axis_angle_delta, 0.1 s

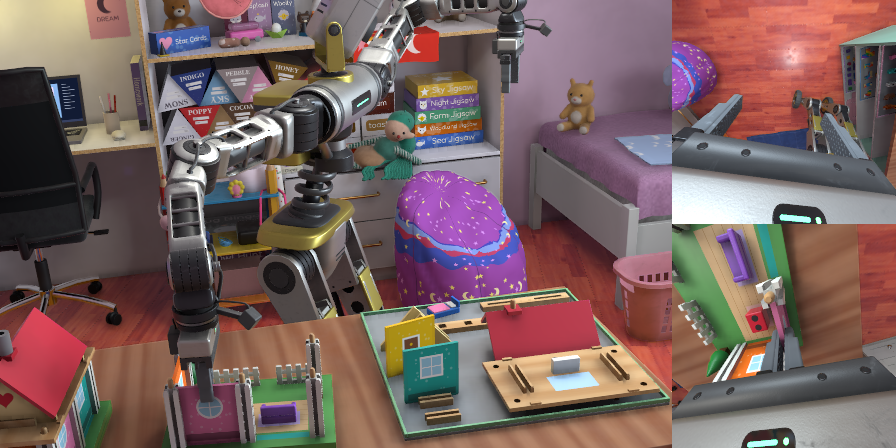R 120 -759 915, 0 0 -100, 41 -91 0, 5. L 363 420 1151, 0 0 -100, 0 -100 0, 110. Base. Camera 751 -1679 1608, -37 86 -36, 93 37 -6

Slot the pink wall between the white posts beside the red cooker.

right position: 0.0 0.0 0.0; gripper: 2.0
left position: 0.0 0.0 0.0
base: 0.0 0.0 0.0
